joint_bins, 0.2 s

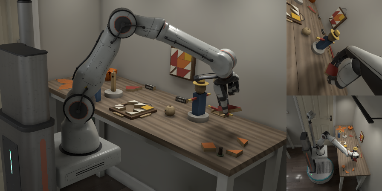R joints 40 21 95 35 63 -129, 632 -285 927, 24 -12 -96, 76 64 11, 45, tips 21 33 177, 33 99 178, 9 99 178, -15 60 80, -31 59 73. Torso joints 403. Base. Camera -748 -1154 1499, 67 67 -32, 71 -70 3

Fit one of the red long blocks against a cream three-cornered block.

123 96 167 148 121 96 57 128 128 128 128 128 128 128 128 128 128 128 128 128 128 128 128 128 128 128
